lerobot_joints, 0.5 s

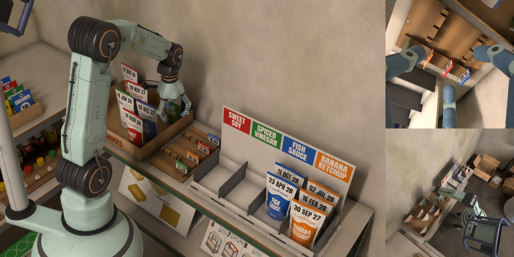R joints 14 8 112 3 51 1, 404 -96 199, 3 0 -100, 96 -28 3, 64, tips 0 -40 146, 35 20 146, -35 20 147. Torso joints 284. Base. Camera -719 -572 1146, 72 26 -64, 33 -94 -1
{"j1.pos": 13.6, "j2.pos": 8.0, "j3.pos": 112.4, "j4.pos": 2.6, "j5.pos": 51.0, "j6.pos": 1.2, "grip.pos": 45, "thumb_x.pos": 0.0, "thumb_y.pos": -40.2, "thumb_z.pos": 146.3, "index_x.pos": 34.7, "index_y.pos": 20.0, "index_z.pos": 146.5, "middle_x.pos": -34.8, "middle_y.pos": 20.0, "middle_z.pos": 146.8, "t1.pos": 283.8, "forward.pos": 0.0, "left.pos": 0.0, "turn_left.pos": 0.0}

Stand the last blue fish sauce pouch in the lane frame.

{"j1.pos": -1.2, "j2.pos": 12.4, "j3.pos": 105.8, "j4.pos": 0.4, "j5.pos": 53.1, "j6.pos": 16.2, "grip.pos": 46, "thumb_x.pos": 0.0, "thumb_y.pos": -40.4, "thumb_z.pos": 146.2, "index_x.pos": 35.0, "index_y.pos": 20.2, "index_z.pos": 146.5, "middle_x.pos": -35.0, "middle_y.pos": 20.0, "middle_z.pos": 146.8, "t1.pos": 283.8, "forward.pos": -0.1, "left.pos": 0.1, "turn_left.pos": 0.0}
